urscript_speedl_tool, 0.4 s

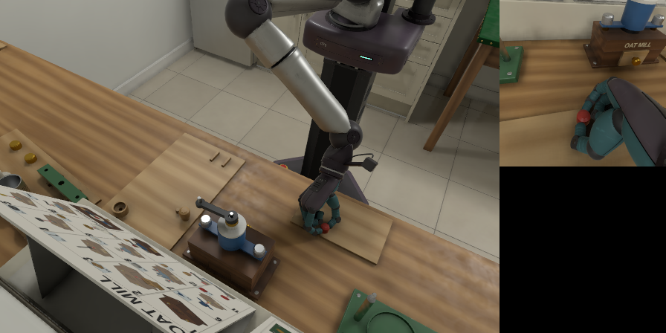R 201 724 446, 25 86 -44, -87 0 -49, 9, tips 17 28 107, 18 61 108, 6 43 74, -10 40 66, -22 39 60. Base. Camera 730, 2 74 67, 100 -3 0

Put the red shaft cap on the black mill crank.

speedl(in_tool([0.000, 0.000, 0.000, 0.00, 0.00, 0.00]), a=5)
rq_move(255)
set_thumb([0.002, 0.022, -0.007])
set_index([0.005, -0.025, -0.008])
set_middle([0.000, -0.001, -0.011])
set_ring([0.000, 0.000, -0.011])
set_little([0.002, 0.003, -0.008])
set_base([0.000, 0.000, 0.000])
